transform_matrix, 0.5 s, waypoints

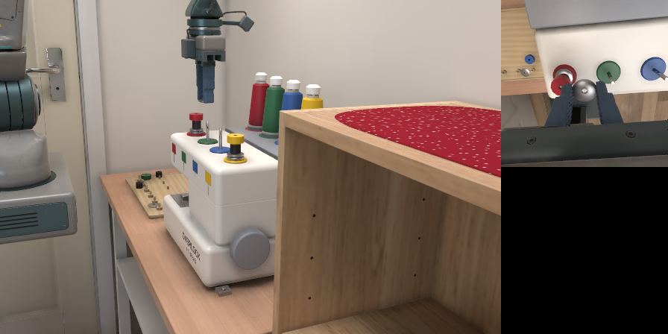R 438 -117 1013, 1 1 -100, 1 -100 -1, 27. Camera 114 -1116 1160, 38 88 -27, 92 -39 2
matrix: 1.000 0.007 0.005 0.438 0.007 -1.000 0.006 -0.117 0.005 -0.006 -1.000 1.013; gripper: 0.027

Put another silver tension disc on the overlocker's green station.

matrix: 1.000 0.007 0.003 0.428 0.007 -1.000 -0.002 -0.156 0.003 0.002 -1.000 0.990; gripper: 0.001
